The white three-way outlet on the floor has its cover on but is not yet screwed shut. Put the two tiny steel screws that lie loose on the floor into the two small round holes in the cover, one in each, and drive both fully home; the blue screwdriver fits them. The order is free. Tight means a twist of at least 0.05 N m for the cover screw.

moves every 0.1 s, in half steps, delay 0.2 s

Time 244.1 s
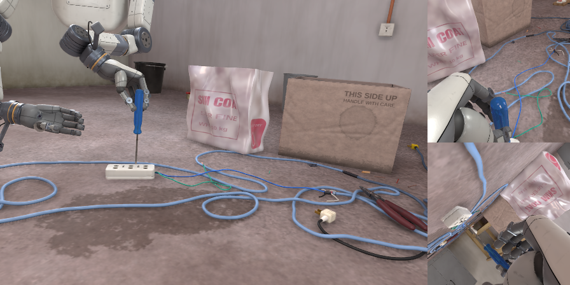C515 R406554446584498445553528580050t515514624i521579625m504579625r488580622l473582609e336488483 L452535447539585465426507433013t515468624i521441626m503440625r487448622l472445609e435492509

hold
L498498501500502500500
hold
L500500500500500500500
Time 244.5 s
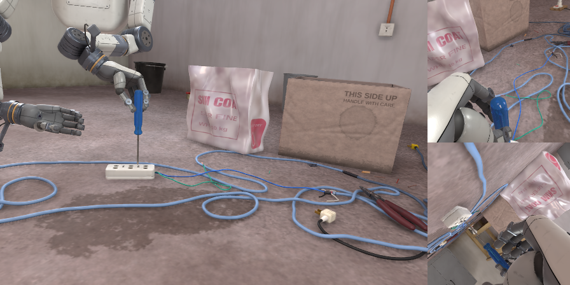C515 R406554446584498446553528580050t515514624i521579625m504579625r488580622l473582609e335489483 L452535447541585466425510435013t515468624i521441626m503440625r487448622l472445609e436491508

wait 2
L502500499
L504502498e511496494
Le514496492
L501502502
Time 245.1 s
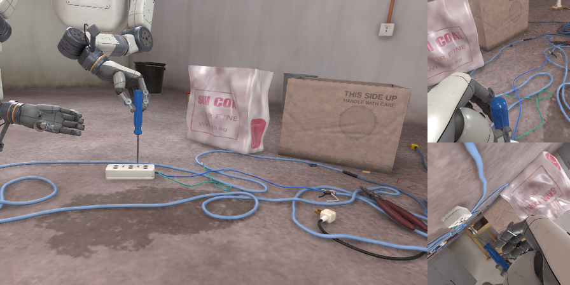C515 R406554446584498445553528580050t515514624i521579625m504579625r488580622l473582609e335489483 L452535447541585466425510435013t515468624i521441626m503440625r487448622l472445609e436491508

L501504502e507498496
L500506500e509496495
Lt503476491i499515494m501510495
Lt503473489i499517494m501511495
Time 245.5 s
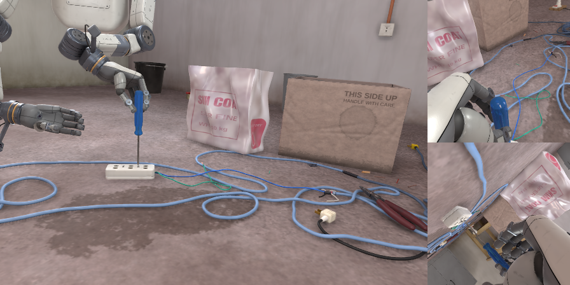C515 R406554446584498445553528580050t515514624i521579625m504579625r488580622l473582609e336488483 L453535446541585466425510435013t516468624i521441626m503440625r487448622l472445609e438490507

Lt503470487i499519493m501512494
Lt503468486i498519492
L501504502501506502500i498520492
L504506503501536502500
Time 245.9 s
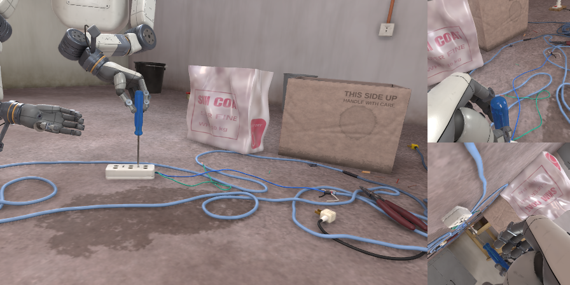C515 R406554446584498445553528580050t515514624i521579625m504579625r488580622l473582609e336488483 L453535446541585466425510435013t516468624i522441626m504440625r487448622l472445609e439490507

L505506504500570500500
L503506505500584500500
L505506504502588499500e594500588
L504506503502588499500
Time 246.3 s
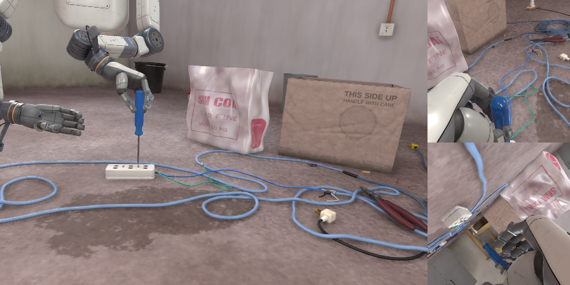C515 R406554446584498446553528580050t515514624i521579625m504579625r488580622l473582609e336488483 L453535446531585457411510456012t516468624i522441626m503440625r487448622l472445609e447493515

L504506503502590499500
L504506503501590502500
L504506503501590502500e608428539
L503506501502588499500
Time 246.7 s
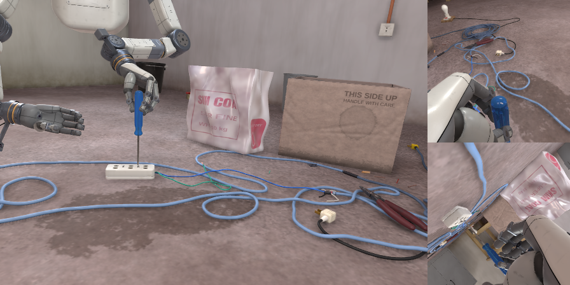C515 R406554446584497446553528580050t515514624i521579625m504579625r488580622l473582609e336488483 L453536446499585447402511519012t516468624i522441626m503440624r487448622l472445609e468489531

L504506500502590499500
L502508499500590500500e563422490
L503508501501588502500e550424466
L505508502503576501500e537432450
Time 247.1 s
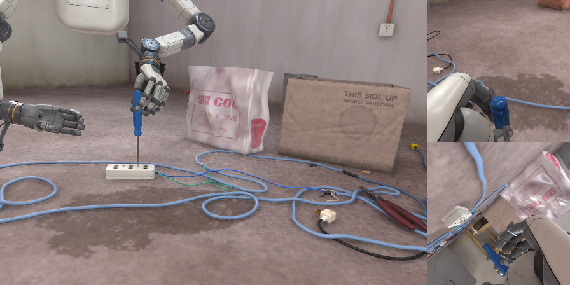C515 R406554446584497446553528580050t515514624i521579625m504579625r488580622l473582609e336489483 L453535445467585459434510575012t516468624i523441626m503440624r487448622l472445609e488474537

L504508500500564500500
L504508498500562500500
L503508496500572500500e492460415
L504508498499576498500e478482419
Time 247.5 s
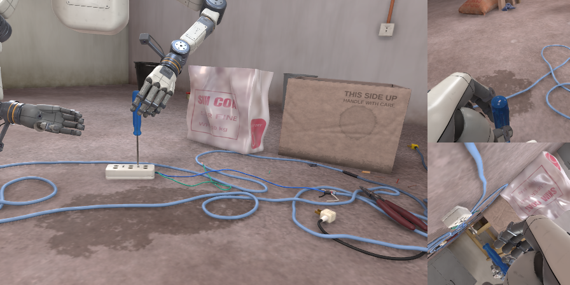C515 R406554446584497446553528580050t515514624i521579625m504579625r488580622l473582609e335489483 L452535445449585483485510598012t517468624i523441626m503440624r487448622l472445609e496459527

L504506503501552497500
L502506504502520499500
hold
Lt501469487m501513494
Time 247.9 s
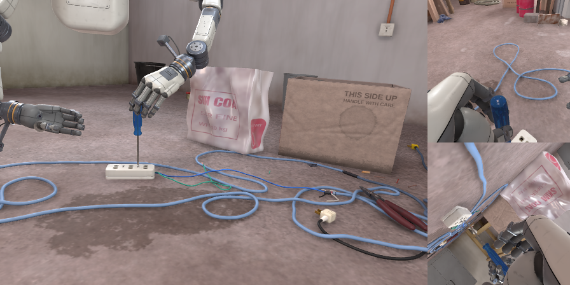C515 R406554446584498446553528580050t515514624i521579625m504579625r488580622l473582609e336489483 L453535445447585507530511595012t517468624i523441626m503440624r487448622l472445609e494453512

hold
L499498503
L499492503501498497500
L496490502499476498500
L497494504500452500500t501476491i497516494m502512494
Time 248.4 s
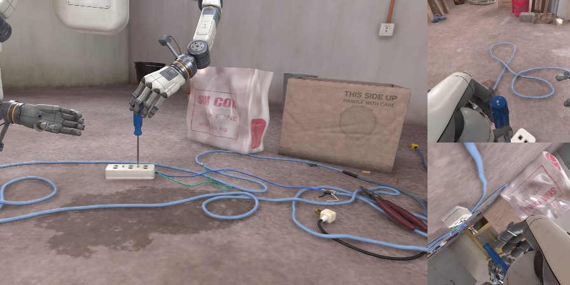C515 R406554446584498446553528580050t515514624i521579625m504579625r488580622l473582609e335489483 L453535446447585509532510594012t516468624i523441626m503440624r487448622l472445609e494453511

L498498505500442500500t502478492i497514495m502511495
L498498505500440500500i498514495
L499500507500440500500i499514495m501510495
L502500504502442499500t503474490i499515494m501511495e489544554
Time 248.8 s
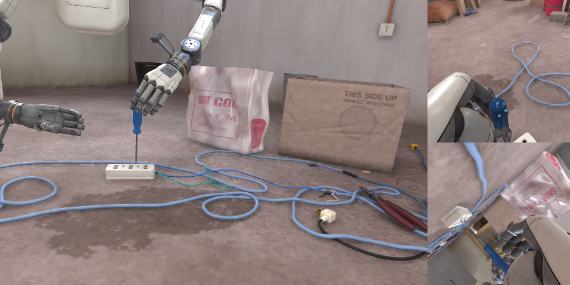C515 R406554446584498446553528580050t515514624i521579625m504579625r488580622l473582609e335489483 L452534446448585493504510599013t514468624i521441626m504440625r487448622l472445609e497453520

L502498504499440498500t503471488i499517493m500512494e486536533
L497496499497434499500t504468486i499519492m500513493
L496498500498424501500e453576523
L496498502500414500500e423602522
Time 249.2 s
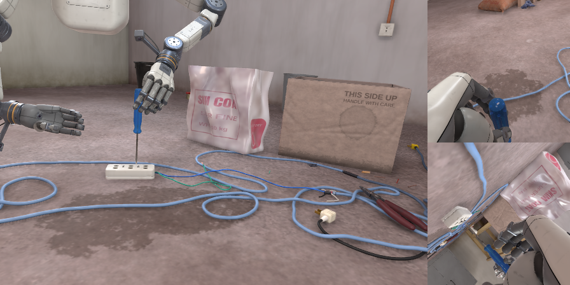C515 R406554446584498445553528580050t515514624i521579625m504579625r488580622l473582609e336488483 L453534446456585472460510591013t514468624i521441626m505439625r487448622l472445609e495462532

L498504505502404499500
L497504504502398499500
L494504501502394499500e367580441
L491504500502390499500
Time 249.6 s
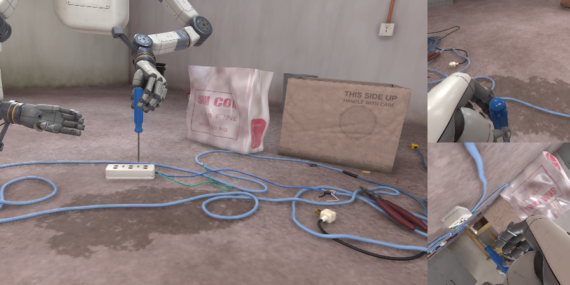C515 R406554446584498445553528580050t515514624i521579625m504579625r488580622l473582609e335489483 L453533446481585450414510550012t514468624i520441626m504439625r487448622l472445609e481481535

L491502496501392497500e359528406
L490502494502396499500e373500398
L490500494500420500500e408482416
L492500498500460500500
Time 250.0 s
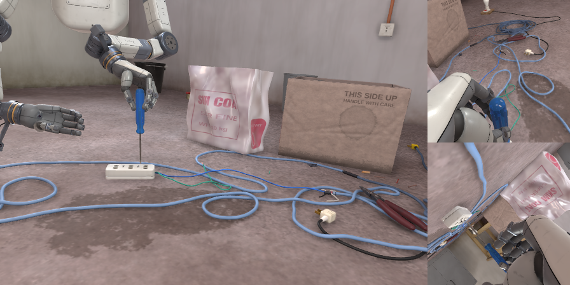C515 R406554446584498445553528580050t515514624i521579625m504579625r488580622l473582609e336488483 L454534447523585452405510471012t514468624i520441626m504439625r487448622l472445609e451494521

hold
L500500500500500500500
hold
Lt506469486i499518493m501514493
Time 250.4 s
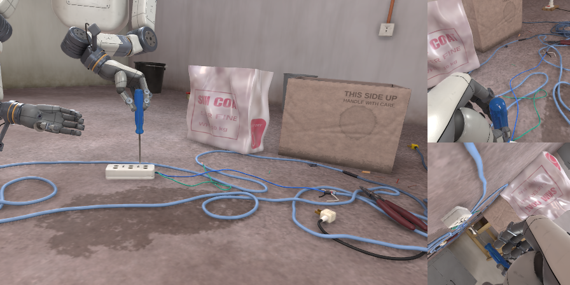C515 R406554446584498445553528580050t515514624i521579625m504579625r488580622l473582609e336488483 L453534447539585464422510439012t514468624i520441626m504439625r487448622l472445609e439491510

hold
L499500498
L494502494
L492504493
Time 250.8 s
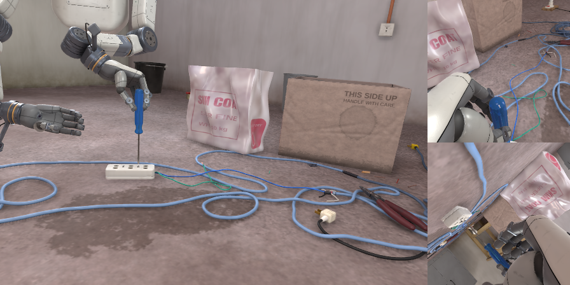C515 R406554446584498445553528580050t515514624i521579625m504579625r488580622l473582609e336488483 L453534447539585464422510439012t515467624i519440626m503440624r487448622l472445609e439491510

hold
L499502498
L500504500
L500506500
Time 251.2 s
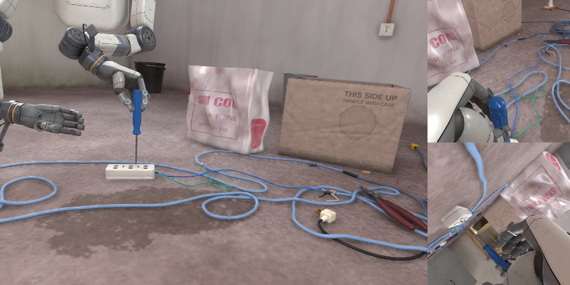C515 R406554446584498446553528580050t515514624i521579625m504579625r488580622l473582609e336488483 L452535446539585464422510439012t515467624i519440626m503440624r487448622l472445609e438491509

hold
Lt503470486m502514493
hold
hold
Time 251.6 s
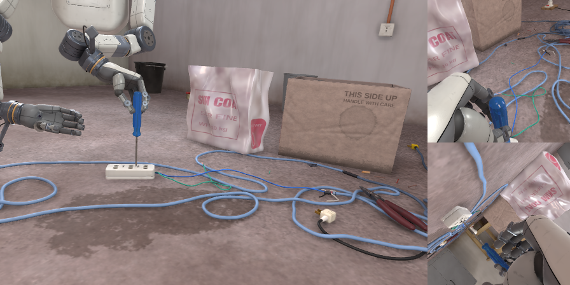C515 R406554446584498446553528580050t515514624i521579625m504579625r488580622l473582609e336488483 L452536446539585464421510439012t515467624i519440626m503440624r487448622l472445609e438491509

L500494500
L501490502
L505492504
L507498508
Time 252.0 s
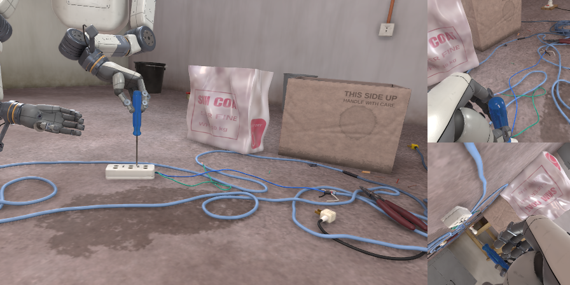C515 R406554446584498446553528580050t515514624i521579625m504579625r488580622l473582609e336488483 L452535446539585464421510439013t515467623i519440626m504440624r487448622l472445609e438491509

L507502508
L504504503
L500506500
L499506498
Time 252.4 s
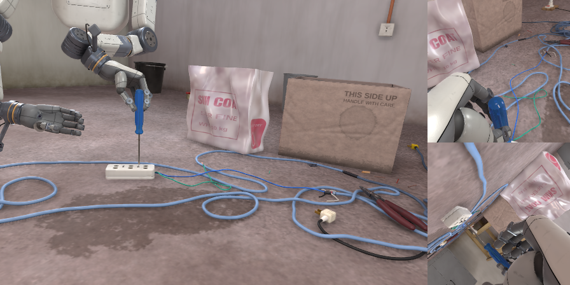C515 R406554446584498446553528580050t515514624i521579625m504579625r488580622l473582609e336488483 L453535447539585464421510439013t515467623i519440626m504439624r487448622l472445609e439492510

L500504500
hold
hold
L500496500
L498494501
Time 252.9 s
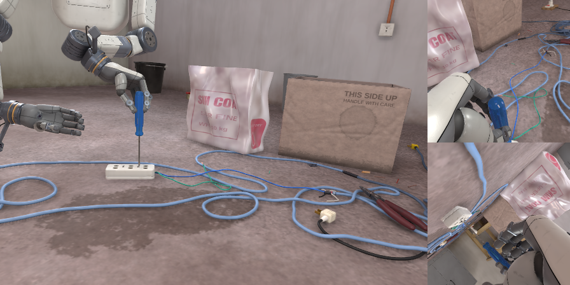C515 R406554446584498446553528580050t515514624i521579625m504579625r488580622l473582609e336488483 L453536447539585464421510439013t515467623i519440626m504439624r487448622l472445609e439492510

L497496504
L494500506
hold
L498502501
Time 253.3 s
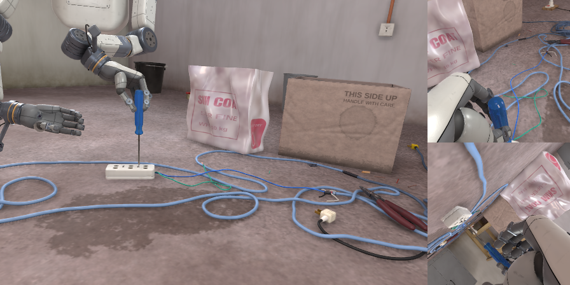C515 R406554446584498446553528580050t515514624i521579625m504579625r488580622l473582609e336488483 L452535448539585464422510439013t515467623i519440626m504439624r487448622l472445609e439492510

L500504500
L500506500
Lt502470487
hold
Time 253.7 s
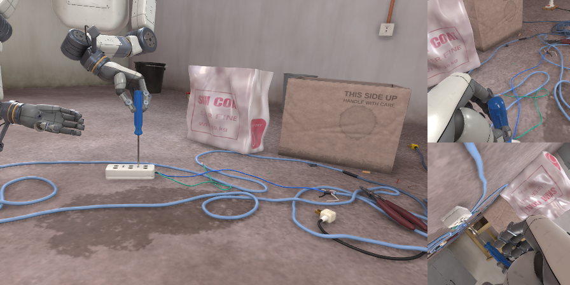C515 R406554446584498446553528580050t515514624i521579625m504579625r488580622l473582609e336488483 L452536448539585464422510439013t515467623i519440626m504439624r487448622l472445609e439492511

hold
L506504494508538502500
L511504491515574506500
L510504497515586506500e598504562
L504504500511586503500e603492559
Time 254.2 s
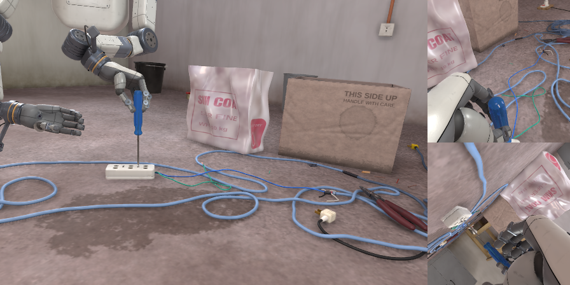C515 R406554446584498446553528580050t515514624i521579625m504579625r488580622l473582609e336488483 L452536447534586462415511448013t515467623i519440626m504439624r487448622l472445609e442493513

L502504504510586501500
L502506504511586499500
L501506502510584497500e597452540
L503506501510586497500
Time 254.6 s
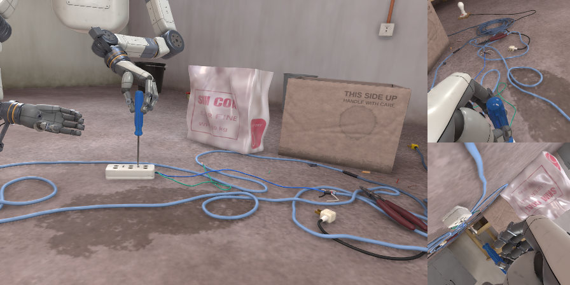C515 R406554446584497446553528580050t515514624i521579625m504579625r488580622l473582609e335489483 L453536446505590456401510509012t515467623i519440626m504440624r487448622l472445609e463491526

L503506501509588495500
L501506502509586495500
L501506502508586493500t500471487i501520492
L501508502507586492500e553428484
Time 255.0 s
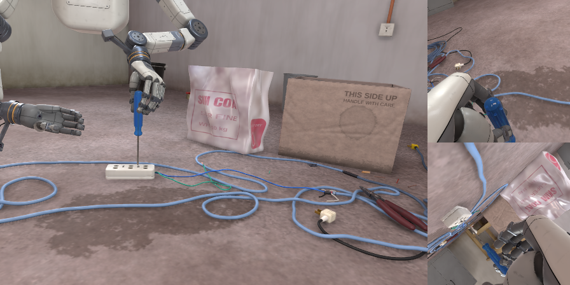C515 R406554446584498446553528580050t515514624i521579625m504579625r488580622l473582609e335489483 L453536445483592465425511566012t516467623i519440626m504440624r487448622l472445609e482480533

L502508504505578493500e542432472
L504506503503570494500
L502506504502560495500
L505506502501544493500
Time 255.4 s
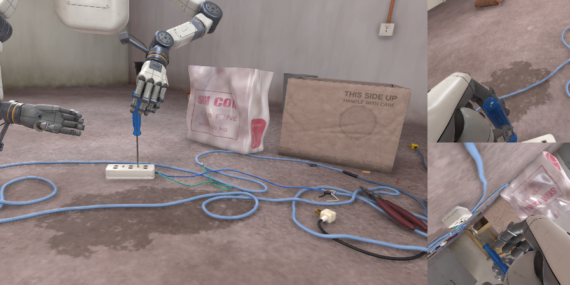C515 R406554446584498445553528580050t515514624i521579625m504579625r488580622l473582609e336488483 L452536446472595484477510597011t516467623i523441626m504439624r487448622l472445609e493465530

L504506500500530496500
L501506502501528497500
L501508502500528496500
L503508501500526496500
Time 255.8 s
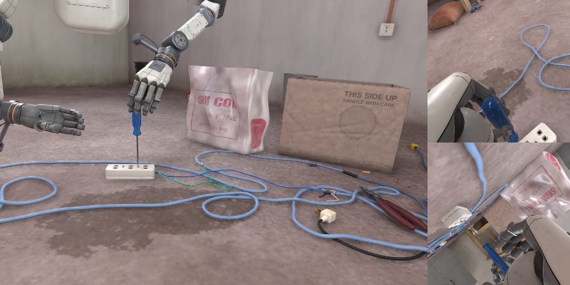C515 R406554446584498446553528580050t515514624i521579625m504579625r488580622l473582609e336488483 L451536446471595494512510599011t516466623i524441626m504439625r487448622l472445609e497455521

L505506502500526496500
L509506500499536494500e471448427
Re496500500 L506506499498550492500e463462429
L504506503498556492500
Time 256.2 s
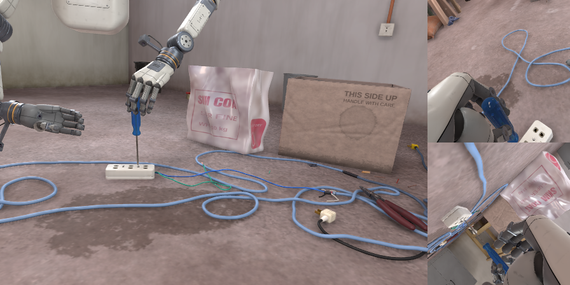C515 R406554446584498446553528580050t515514624i521579625m504579625r488580622l473582609e336488483 L451536446472596499531510594011t516466623i524441626m504439625r487448622l472445609e495443508

L505506504500540496500
L504506503501516497500
hold
hold
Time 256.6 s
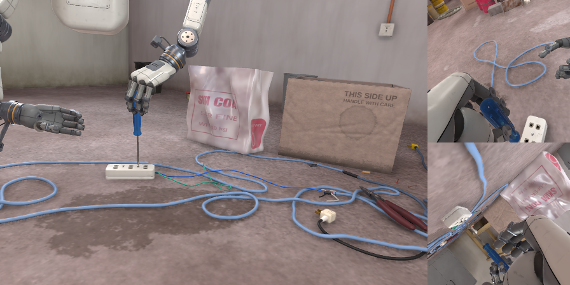C515 R406554446584498446553528580050t515514624i521579625m504579625r488580622l473582609e336488483 L452536446476597506561510579011t516466623i524441626m504439625r487448622l472445609e489437496

L501506502497536495500t501472488i496519492m501516491
L501506502494566494500e473526472
L501506502497552495500
Lm500515492
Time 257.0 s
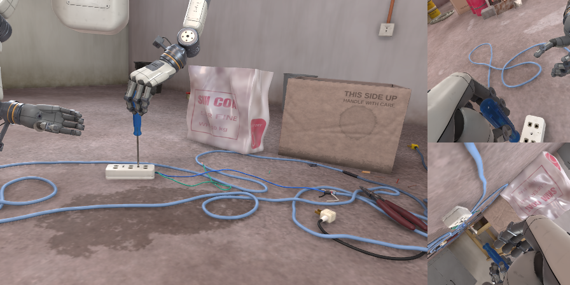C515 R405554446584498445553528580050t515514624i521579625m504579625r488580622l473582609e336488483 L452536446478597508570510571011t516466623i523441626m504439625r487448622l472445609e487438495

hold
L504506503
hold
L503498501
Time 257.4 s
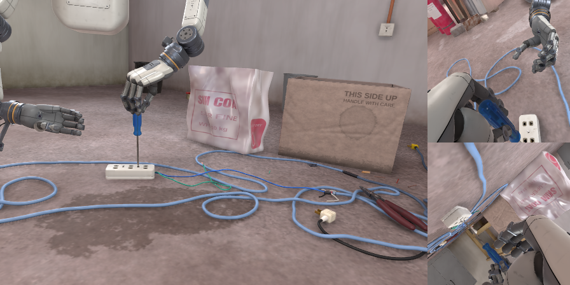C515 R406554446584498446553528580050t515514624i521579625m504579625r488580622l473582609e335489483 L452536446482598511584509554011t516466623i521441626m504439625r487448622l472445609e484440492

L503492501499494498500i499518493e515496515
L502492499503454501500e542500548
Re503500501 L501496497504412503500e560504579
L500494496499398503500
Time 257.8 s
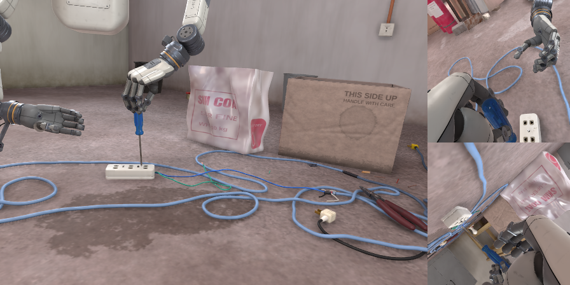C515 R406554446584498446553528580050t515514624i521579625m504579625r488580622l473582609e335489483 L452535446482598510580509559012t515467623i521441626m504439625r487448622l472445609e485440493

L499494498498396501500
L500500504502400499500e521558575
L505500504501400497500
L504496500499398498500
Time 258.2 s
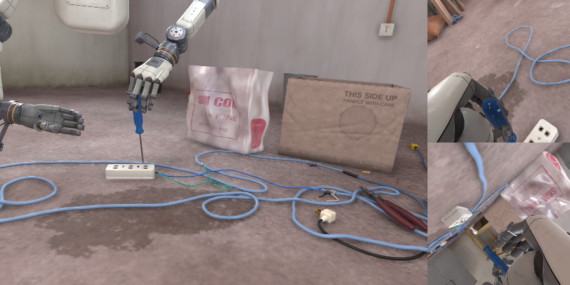C515 R405554446584498445553528580050t515514624i521579625m504579625r488580622l473582609e336489483 L452534445477597495518509598011t515467623i521441626m504439625r487448622l472445609e496444511

L502496499499398498500
L499498498499396498500
L499502498499394498500e437562443
L498502501502390499500t503472488m501516491
